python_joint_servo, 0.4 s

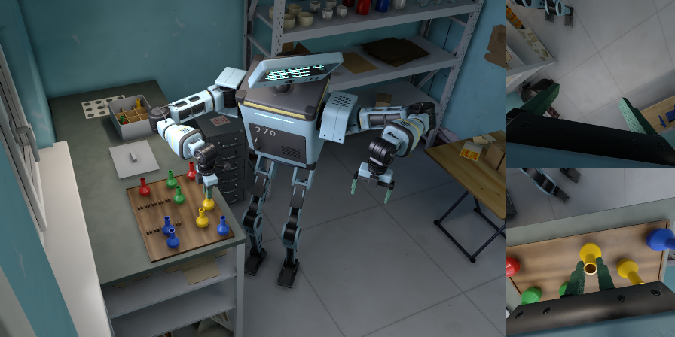R joints 106 42 -87 112 84 -90 111, 451 -171 93, 0 0 -100, 64 76 0, 21. L joints 20 111 12 112 113 -90 25, 378 456 262, 0 0 -100, 0 100 0, 110. Torso joints 440. Base. Camera 1674 485 1376, -72 -27 -64, -38 93 3
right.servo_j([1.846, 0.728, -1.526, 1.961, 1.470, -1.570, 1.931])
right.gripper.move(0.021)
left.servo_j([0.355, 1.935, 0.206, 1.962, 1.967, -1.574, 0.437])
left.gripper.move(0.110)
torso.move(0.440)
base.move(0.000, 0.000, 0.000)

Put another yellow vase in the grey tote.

right.servo_j([1.948, 0.773, -1.476, 2.008, 1.590, -1.647, 1.935])
right.gripper.move(0.000)
left.servo_j([0.353, 1.935, 0.206, 1.963, 1.966, -1.572, 0.438])
